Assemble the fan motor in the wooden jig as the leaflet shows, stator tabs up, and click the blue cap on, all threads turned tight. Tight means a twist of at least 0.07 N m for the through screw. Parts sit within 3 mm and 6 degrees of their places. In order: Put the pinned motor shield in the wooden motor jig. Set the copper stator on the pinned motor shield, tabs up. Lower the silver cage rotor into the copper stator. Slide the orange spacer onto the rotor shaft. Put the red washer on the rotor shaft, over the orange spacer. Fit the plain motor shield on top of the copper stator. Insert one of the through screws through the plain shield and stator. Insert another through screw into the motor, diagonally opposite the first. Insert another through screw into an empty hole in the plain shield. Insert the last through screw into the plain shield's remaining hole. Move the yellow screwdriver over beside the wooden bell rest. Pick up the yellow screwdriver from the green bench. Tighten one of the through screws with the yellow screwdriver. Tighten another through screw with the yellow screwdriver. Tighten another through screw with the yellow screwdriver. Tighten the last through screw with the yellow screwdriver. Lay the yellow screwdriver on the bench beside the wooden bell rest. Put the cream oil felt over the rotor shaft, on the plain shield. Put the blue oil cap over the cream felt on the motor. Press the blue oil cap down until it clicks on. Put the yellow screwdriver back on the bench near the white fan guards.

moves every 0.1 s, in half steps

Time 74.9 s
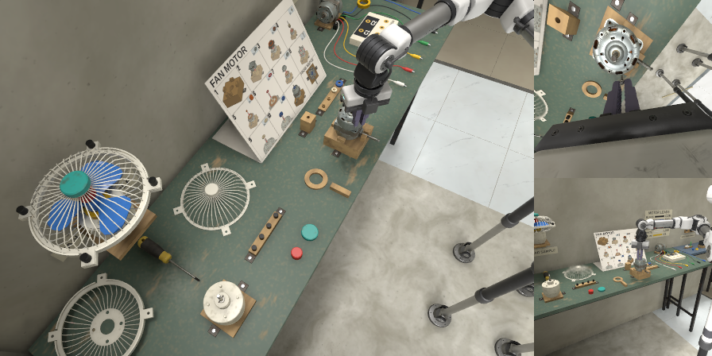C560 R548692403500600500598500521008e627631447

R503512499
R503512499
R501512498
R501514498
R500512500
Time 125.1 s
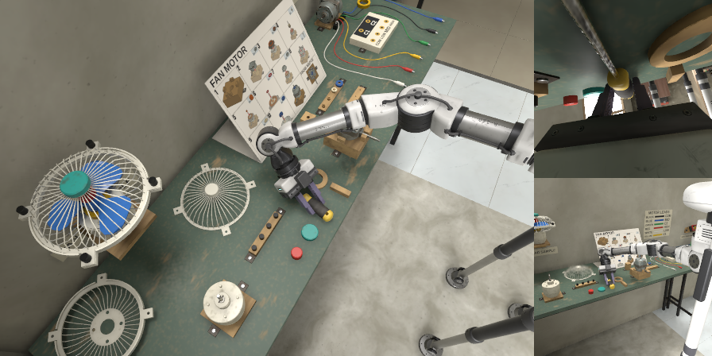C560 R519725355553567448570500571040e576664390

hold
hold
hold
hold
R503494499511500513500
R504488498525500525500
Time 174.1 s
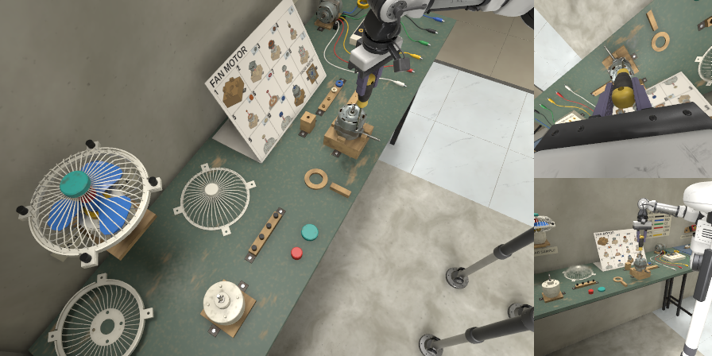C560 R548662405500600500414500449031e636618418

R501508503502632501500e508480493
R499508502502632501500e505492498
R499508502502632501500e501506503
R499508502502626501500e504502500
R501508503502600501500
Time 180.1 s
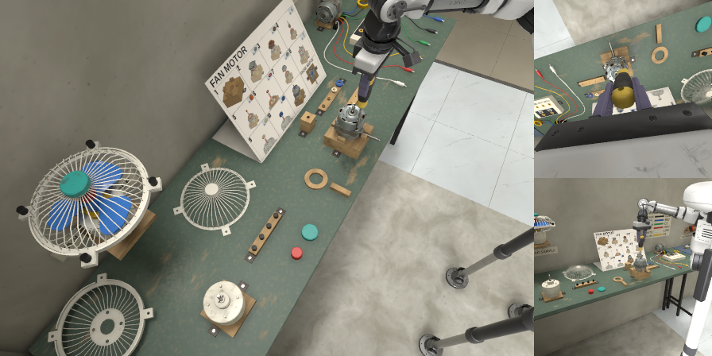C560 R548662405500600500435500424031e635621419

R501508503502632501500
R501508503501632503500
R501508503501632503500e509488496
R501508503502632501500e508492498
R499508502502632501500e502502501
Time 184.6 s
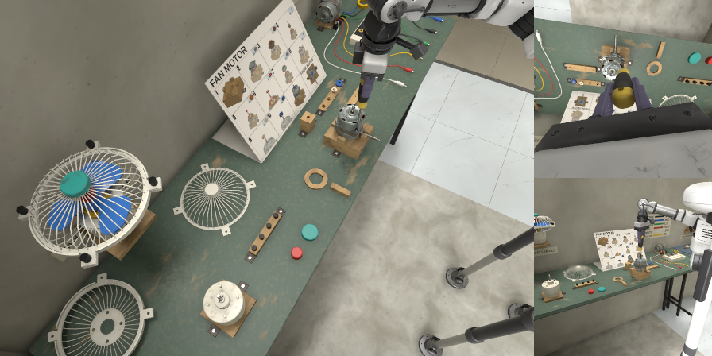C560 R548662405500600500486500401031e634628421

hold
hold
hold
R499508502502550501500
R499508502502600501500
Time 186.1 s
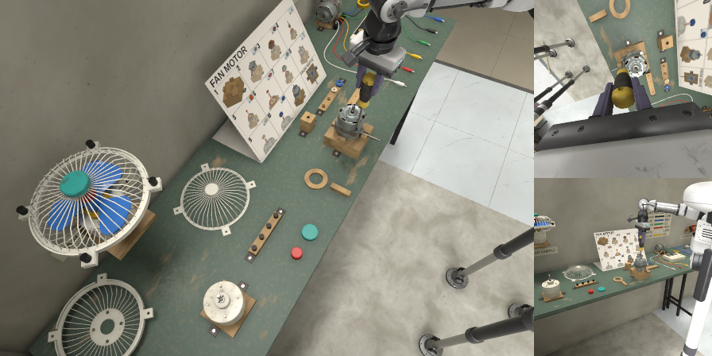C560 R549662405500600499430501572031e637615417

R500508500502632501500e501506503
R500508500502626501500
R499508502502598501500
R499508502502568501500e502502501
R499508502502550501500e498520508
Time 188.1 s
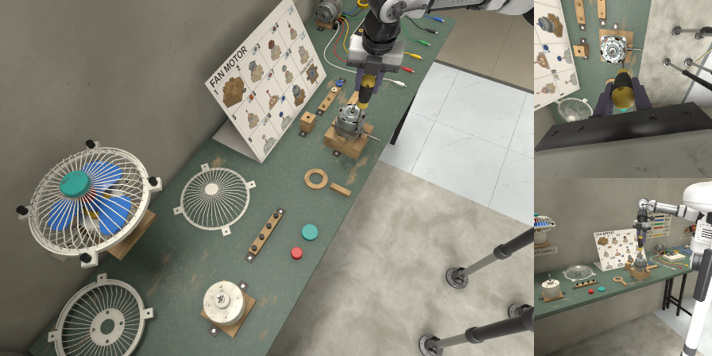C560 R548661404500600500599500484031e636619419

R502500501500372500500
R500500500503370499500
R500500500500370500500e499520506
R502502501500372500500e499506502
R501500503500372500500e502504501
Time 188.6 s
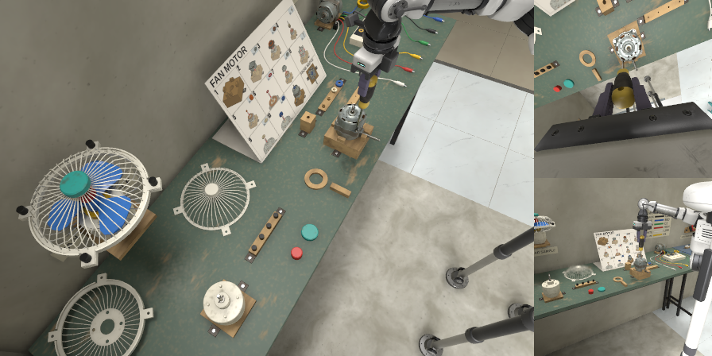C560 R549662405500600499558501581031e635624420

R501500503502372501500e501494498
R499500502501370498500
R499500502502370501500e503496499
R499502502502370501500e503498499
R501500503500372500500
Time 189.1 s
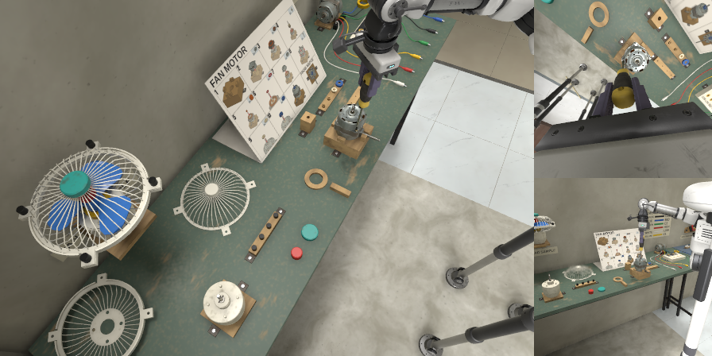C560 R549662405500600499453501588031e636624420

R499500502502372501500e503496499
R497502501502372501500
R499500502503370499500e502488497
R497500501503370499500e498496499
R497500501500370500500e502502501
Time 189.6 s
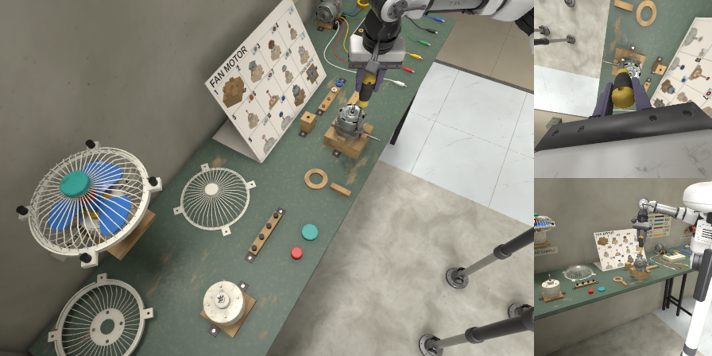C560 R549661405500600500400500496031e635623420

R497502501500372500500e500498500
R500502500500372500500
R498502499502372501500e498498499
R498504499502370501500e503500499
R498508499500378500500
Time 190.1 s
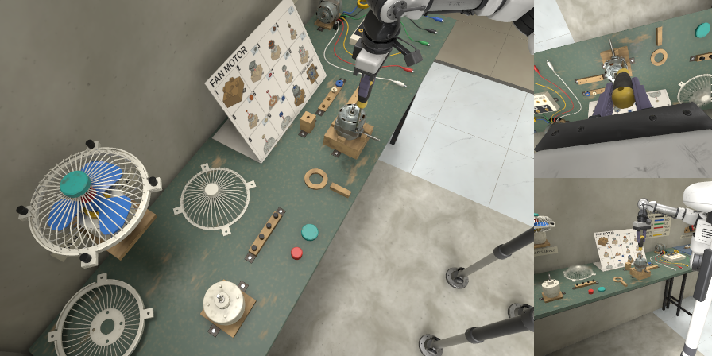C560 R548662405500600500459500409031e635624420

R500506500500420500500
R499506502500466500500
hold
hold
hold
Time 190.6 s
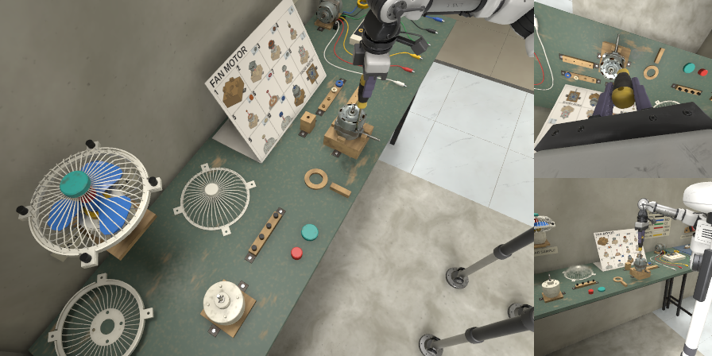C560 R548662405500600499494499400031e634626421

R500508500502550501500
R500508500502600501500
R499508502502628501500e512464491
R499508502500632500500e513462489
R501508503500632500500e514460487
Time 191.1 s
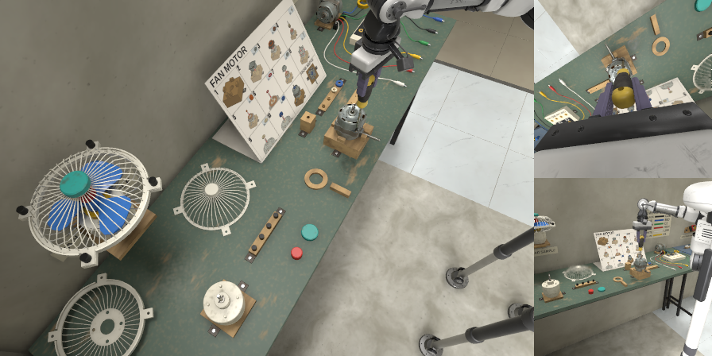C560 R548662405500600500420500440031e636620419

R501508503502632501500e514464487
R501508503502632501500e506490497
R501508503502632501500e505496498
R501508503502632501500e502508504
R502508501502632501500e507496499
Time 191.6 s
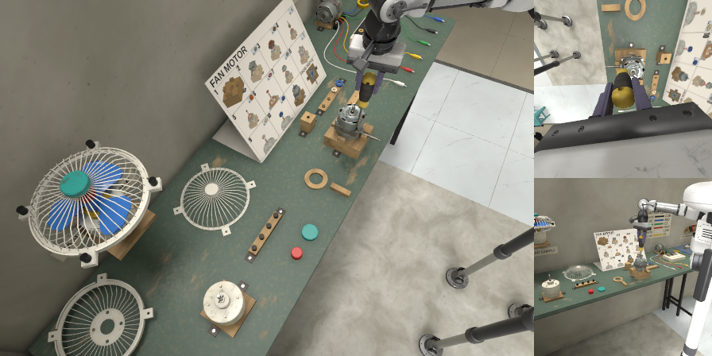C560 R549662405500600499411500545031e637616418

R500508500502632501500e501506503
R500508500502632501500e503496499
R499508502502632501500e501506503
R499508502502632501500e503498499
R500508500502632501500e501508503
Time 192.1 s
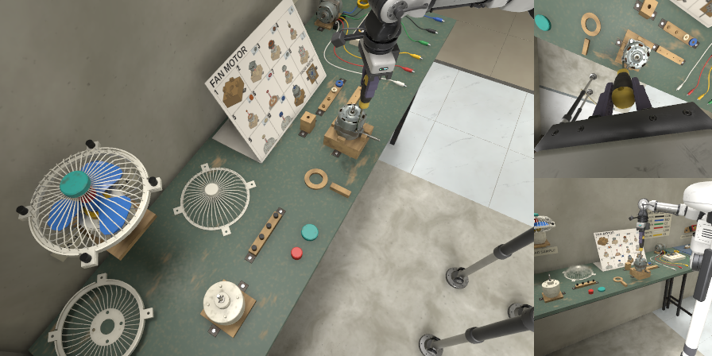C560 R549662405500600499501501600031e637616418

R500508500503632499500e503500499
R500508500502632501500e503498499
R499508502500632500500e498498499
R499508502500632500500e499502502
R499508502501632498500e499504502
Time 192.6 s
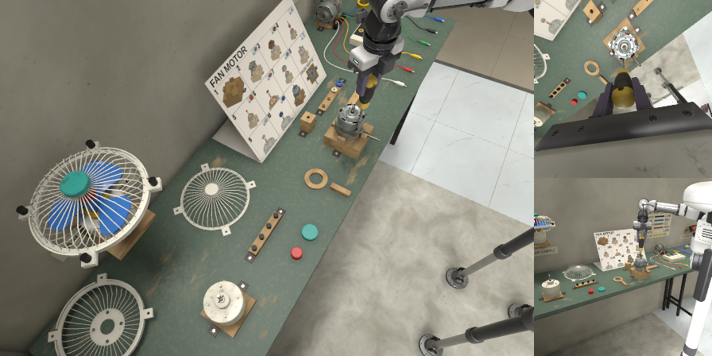C560 R549662404500600499590501543031e637615417

R500508500503632499500e499504502
R499508502503632499500e499504502
R499504502500632500500e500500500
R499500502500616500500e499504502
R500498500501534498500
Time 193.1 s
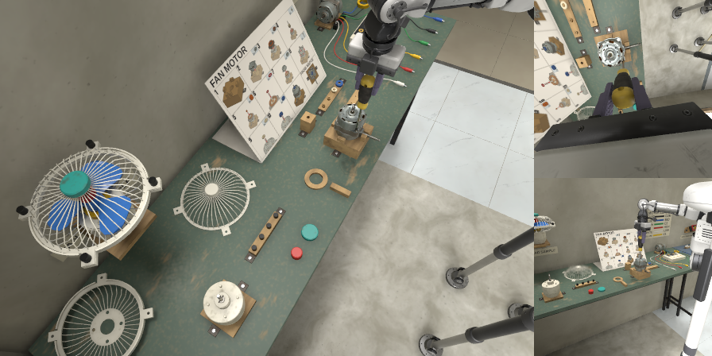C560 R548662404500600499583500445031e637616418

R500498500501442498500
R502498501500386500500
R502500501500374500500
R502500501500372500500
R500500500500370500500
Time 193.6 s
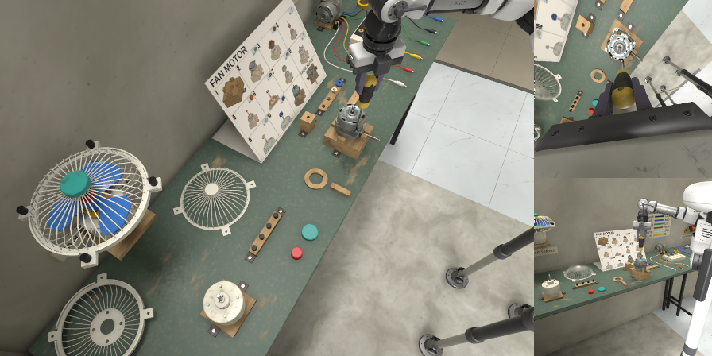C560 R549662404500600499593500537031e635623420

R502500501500370500500e502502501
R502500501500370500500
R502500501502372501500e503496499
R499502502503372499500e501496498
R499500502501372498500e503498499
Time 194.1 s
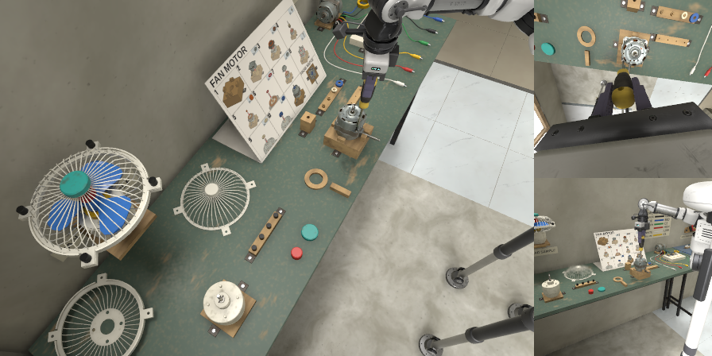C560 R549662405500600499508501600031e635624420

R499500502501370498500e504492498
R499500502500370500500
R499500502500372500500e503498499
R499502502500372500500e500500500
R499500502502370501500
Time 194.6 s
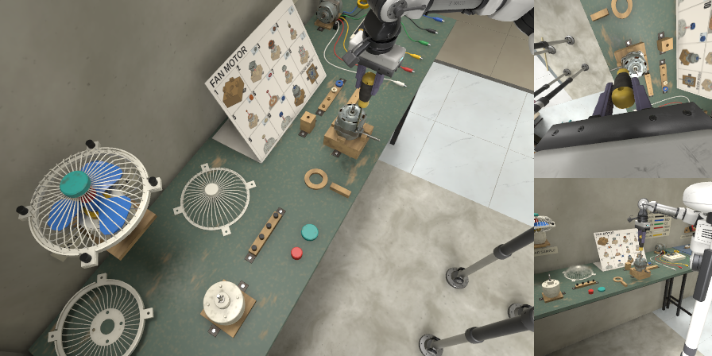C560 R549662405500600499414501551031e635624420

R499500502502370501500e504498500
R497500501502370501500
R497500501502372501500e503496499
R497502501502372501500e501494498
R499502502501372498500
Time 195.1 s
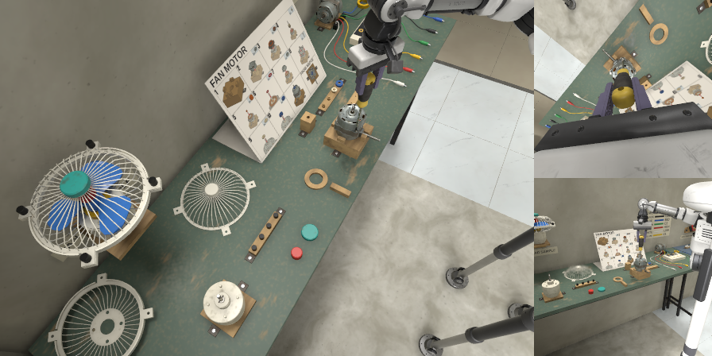C560 R548662405500600499416500445031e635624420

R499502502500370500500e501494498
R498506499500370500500
R498508499502380501500
R498508499502420501500
R499506502500466500500
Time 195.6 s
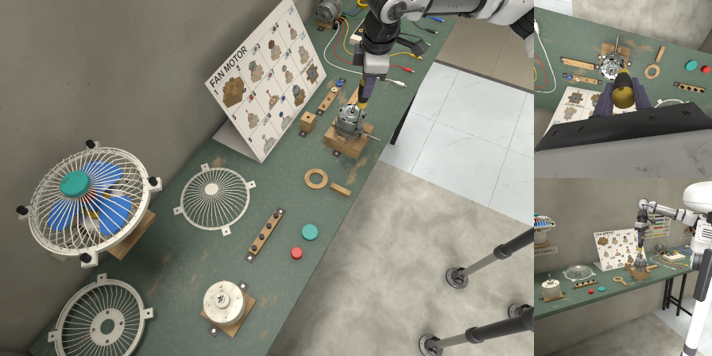C560 R548662405500600500492500400031e634626421

hold
hold
R500508500502550501500
R499508502502600501500e513472493
R499508502502628501500e517464491
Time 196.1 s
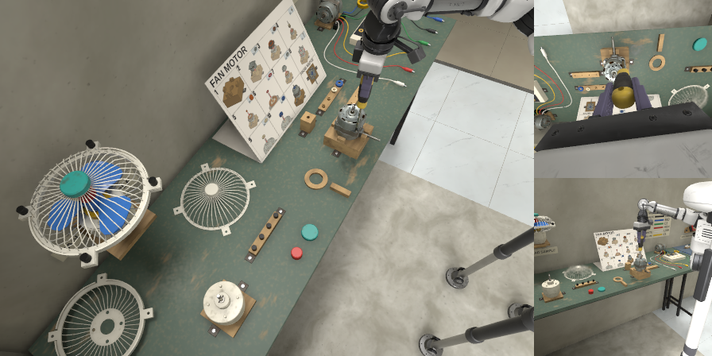C560 R548662405500600500453500412031e635624420

R499508502500626500500e512466491
R499508502502598501500e509474492
R499508502502568501500e507484495
R501508503502550501500e506490497
R501508503500546500500e506488497
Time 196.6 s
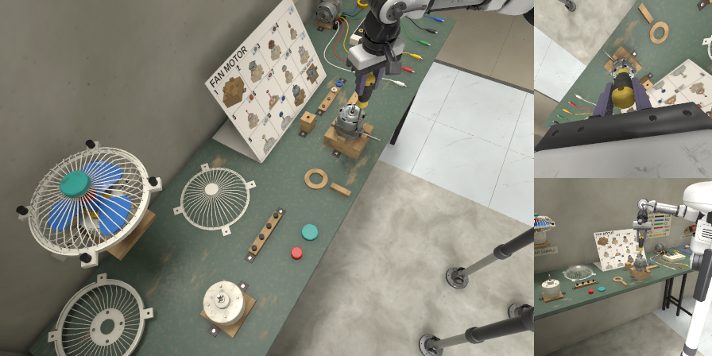C560 R548662405500600500408500461031e636618418

R501508503500546500500e506490497
R499508502502550501500e507486495
R499508502502578501500e505490496
R499508502502608501500e507496499
R501508503502628501500e503502502
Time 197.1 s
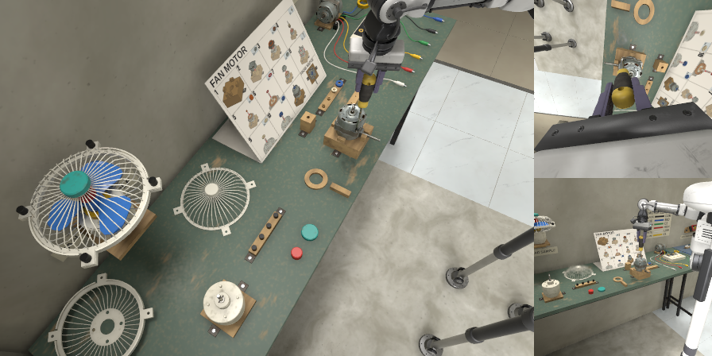C560 R549662405500600500403500525031e637615417

R502508501502626501500e502506504
R502508501502598501500
R499508502502568501500
R499508502502550501500e501498498
R499508502503546499500e499516506
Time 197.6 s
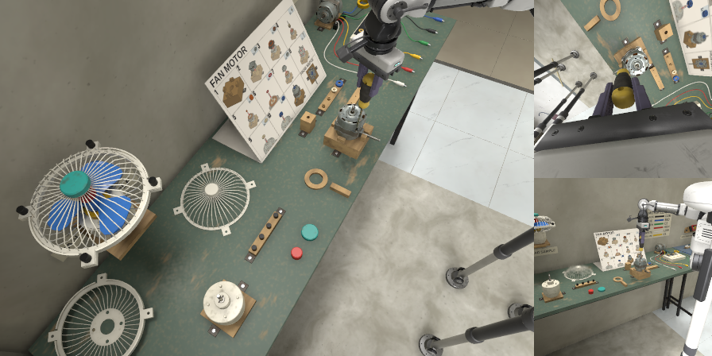C560 R549662405500600499441500581031e638615417

R499508502502546501500e499516506
R499508502502546501500
R501508503502544501500
R499508502502544501500
R499508502503544499500
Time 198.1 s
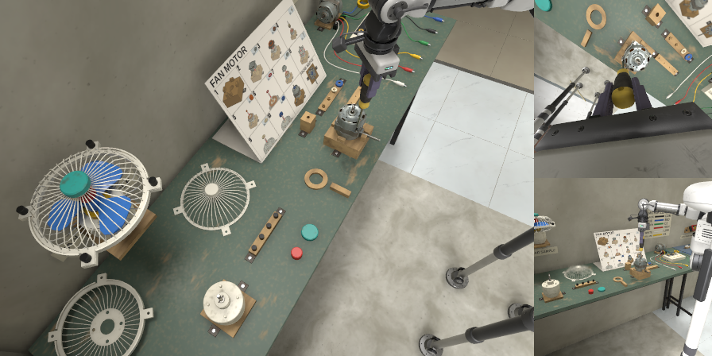C560 R549662405500600499474501597031e638615417

R499508502503546499500e500500500
R499508502502546501500e499516506
R501508503502550501500e502514505
R499508502502578501500e503496499
R500508500502608501500e502500501
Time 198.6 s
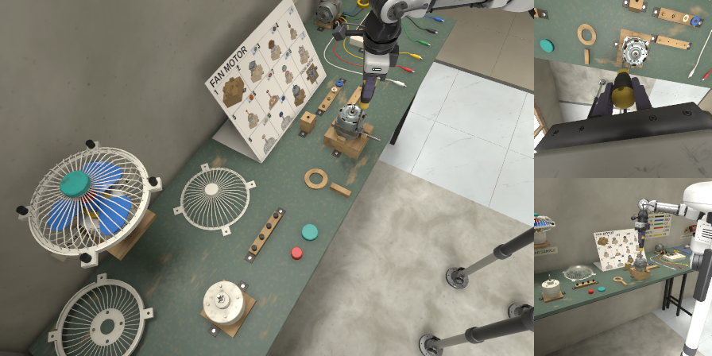C560 R549662404500600499524501597031e637616418

R500508500503626499500e498498499
R499508502503630499500e499508502
R499508502500632500500e502492497
R499508502500632500500e502502501
R499508502503632499500e501496498
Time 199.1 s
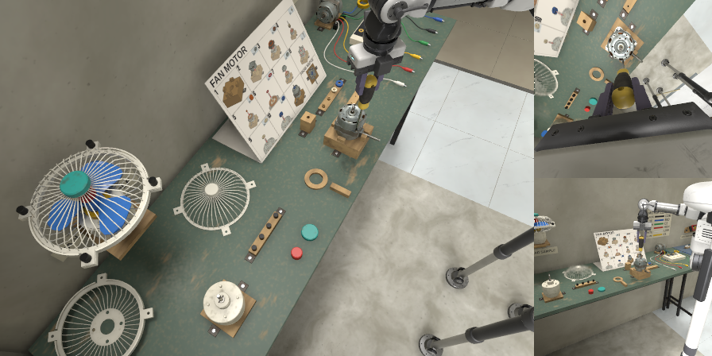C560 R549662404500600499598501522031e638615417

R497508501503632499500e498508503
R499504502501632498500e501496498
R499500502500616500500e501494498
R502498501500534500500
R500498500503442499500e496528511
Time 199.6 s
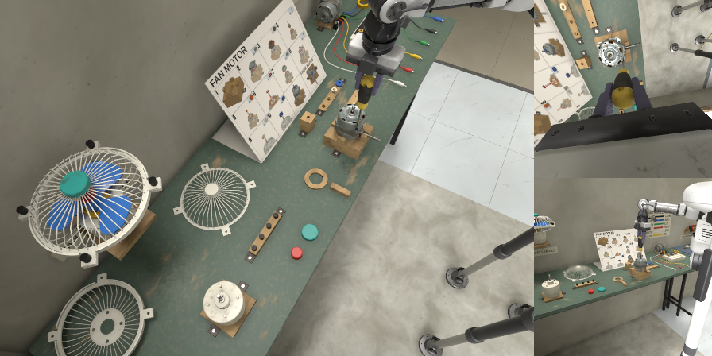C560 R548662404500600499589500454031e637615417

R500498500503384499500
R500500500500372500500
R502500501500372500500
R502500501500372500500e499520506
R502500501500372500500e499506502
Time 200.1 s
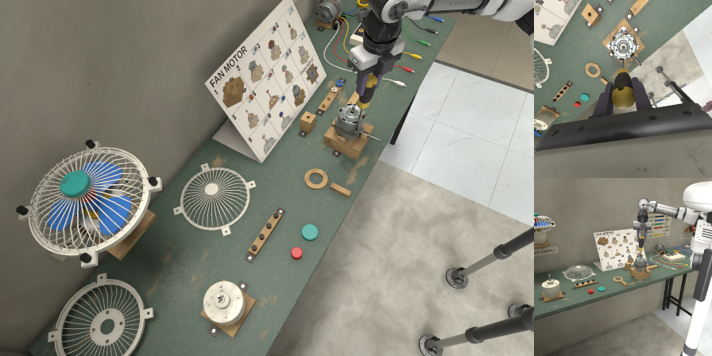C560 R549662404500600500582500558031e635623420

R502500501500372500500
R502500501501370498500e500500500
R499500502501370498500e500500500
R499500502501372498500e502488497
R499502502500372500500e501496498
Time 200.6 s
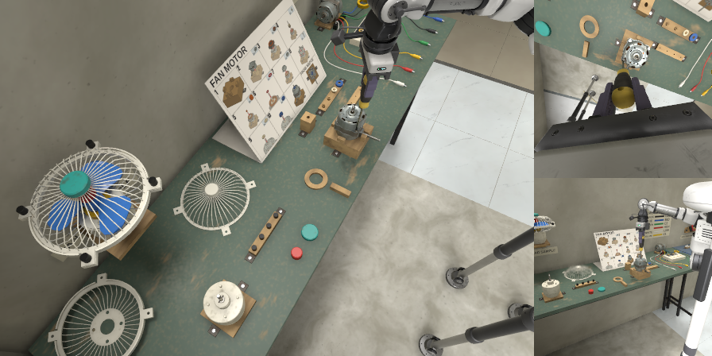C560 R549662405500600500485501599031e635624420

R499500502502370501500
R499500502502370501500e502502501
R499500502502370501500e500500500
R499502502501372498500e501492498
R499502502503372499500e500498500
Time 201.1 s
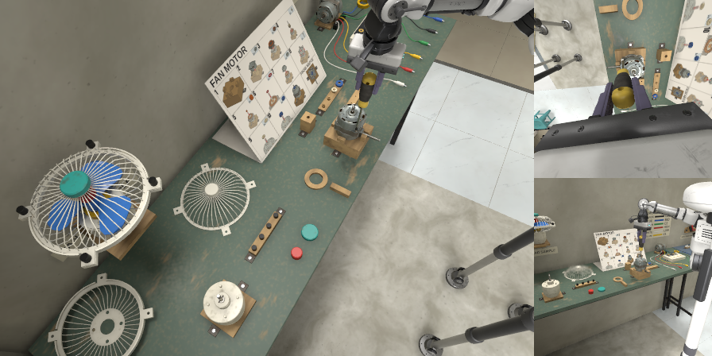C560 R549662405500600499405501530031e635624420

R497500501502372501500
R499500502502370501500e503498499
R497500501500370500500e501496498
R499500502500372500500e501496498
R498502499502372501500e500500500
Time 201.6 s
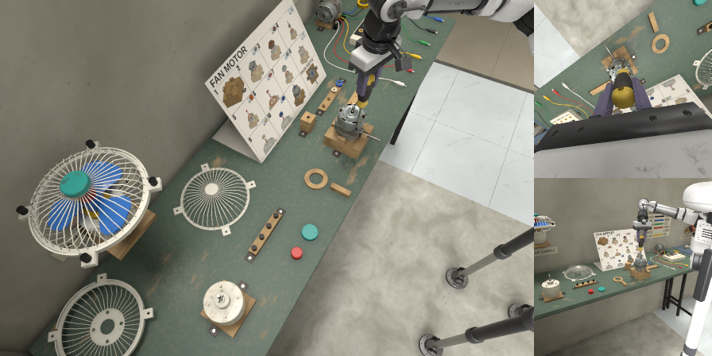C560 R548662405500600499431500428031e635624420

R498506499502370501500
R498508499502378501500
R497508501500420500500
R499508502500466500500
hold
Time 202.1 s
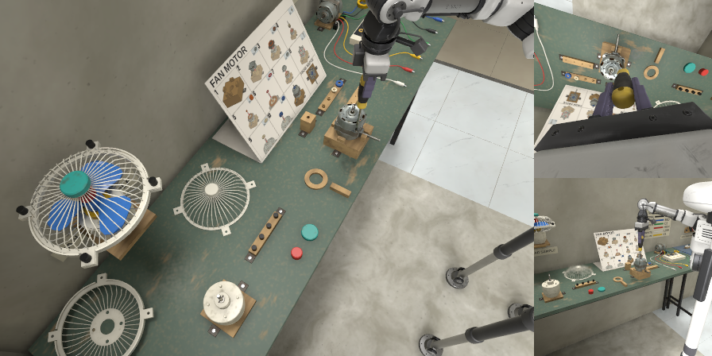C560 R548662405500600500493500400031e634627421

hold
hold
R499508502502550501500
R499508502502600501500e510474494
R499508502502630501500e514466492
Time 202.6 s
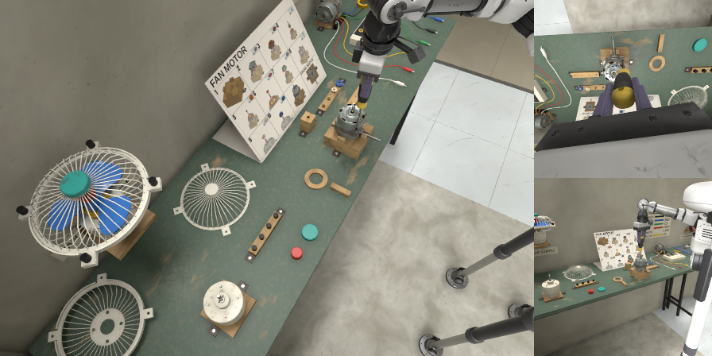C560 R548662405500600500453500411031e635625421

R499508502502632501500e512466491
R501508503502632501500e515466490
R501508503501632503500e513464489
R501508503502632501500e512462486
R501508503502632501500e506484494
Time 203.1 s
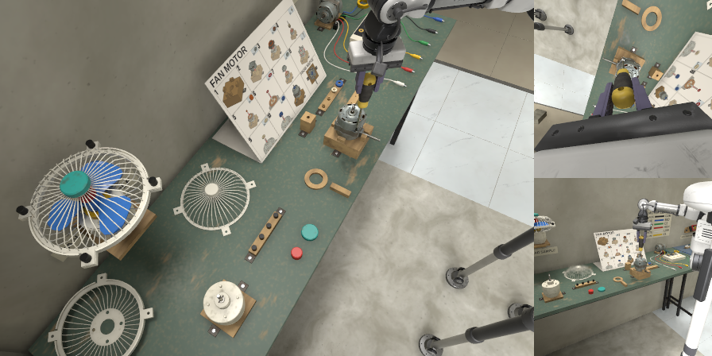C560 R549662405500600500400500503031e637616418

R501508503502632501500e504492498
R501508503502632501500e502508504
R501508503502632501500e503498499
R500508500502632501500e501508503
R500508500502632501500e503498499
